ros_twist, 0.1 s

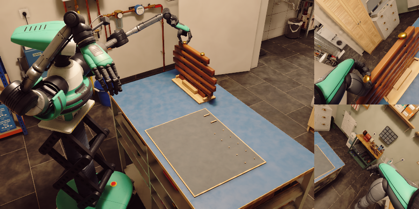R 431 -322 594, 0 0 -100, 88 -48 0, 96, tips 15 -12 123, 21 106 124, 4 106 125, -13 107 122, -28 104 102. L 477 666 315, 1 2 -100, -89 -45 -2, 14, tips 16 -34 123, 25 -61 124, 5 -66 124, -10 -43 56, -22 -42 51. Base. Camera 853 -1064 1096, -26 77 -58, 96 29 -5

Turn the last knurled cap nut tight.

right_twist: {linear: {x: 0.000, y: 0.000, z: 0.000}, angular: {x: 0.00, y: 0.00, z: 0.00}}
right_gripper: {position: 0.096}
right_thumb: {thumb_x: 0.000, thumb_y: 0.000, thumb_z: 0.000}
right_index: {index_x: 0.000, index_y: 0.000, index_z: 0.000}
right_middle: {middle_x: 0.000, middle_y: 0.000, middle_z: 0.000}
right_ring: {ring_x: 0.000, ring_y: 0.000, ring_z: 0.000}
right_little: {little_x: 0.000, little_y: 0.000, little_z: 0.000}
left_twist: {linear: {x: 0.000, y: 0.000, z: 0.000}, angular: {x: 0.00, y: 0.00, z: 0.00}}
left_gripper: {position: 0.016}
left_thumb: {thumb_x: 0.010, thumb_y: 0.016, thumb_z: 0.003}
left_index: {index_x: 0.000, index_y: -0.030, index_z: 0.003}
left_middle: {middle_x: 0.002, middle_y: -0.024, middle_z: 0.002}
left_ring: {ring_x: 0.000, ring_y: 0.000, ring_z: 0.000}
left_little: {little_x: 0.000, little_y: 0.000, little_z: 0.000}
cmd_vel: {linear: {x: 0.000, y: 0.000}, angular: {z: 0.00}}
